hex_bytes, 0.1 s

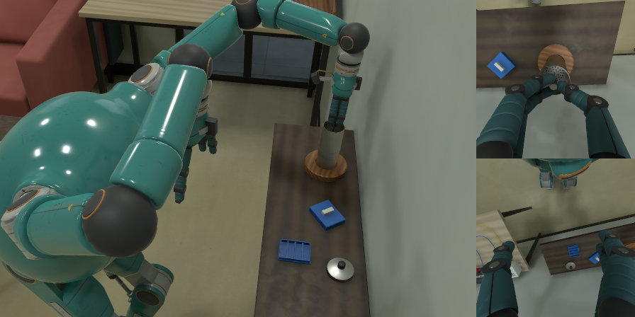R -67 653 694, 0 100 0, 31 0 95, 126, tips 0 -75 146, 12 74 147, -12 74 147. L 281 773 1029, -3 100 -2, 22 2 98, 3, tips 0 11 145, 12 -9 147, -12 -10 146. Base. Camera 950, 2 67 74, 100 -3 0

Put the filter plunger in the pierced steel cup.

8008008008008008000008008008008008008008008008007FF800842800800800FFF800800800800800800800800800800800800
